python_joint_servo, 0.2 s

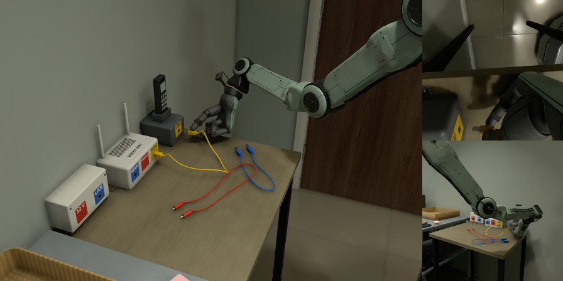R joints 31 34 56 44 -96 105, 697 -138 826, 56 81 -18, -31 0 -95, 0, tips 18 43 149, 22 68 151, 8 54 76, -13 51 67. Torso joints 631. Base. Camera 133 1035 1608, 34 -78 -53, -92 -40 0
arm.servo_j([0.549, 0.591, 0.975, 0.764, -1.681, 1.825])
arm.gripper.move(0.000)
arm.move_thumb(0.018, 0.043, 0.149)
arm.move_index(0.022, 0.068, 0.151)
arm.move_middle(0.008, 0.054, 0.076)
arm.move_ring(-0.013, 0.051, 0.067)
torso.move(0.631)
base.move(0.000, 0.000, 0.000)

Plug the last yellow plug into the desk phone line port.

arm.servo_j([0.547, 0.588, 0.982, 0.761, -1.681, 1.830])
arm.move_thumb(0.021, 0.053, 0.146)
arm.move_index(0.024, 0.057, 0.147)
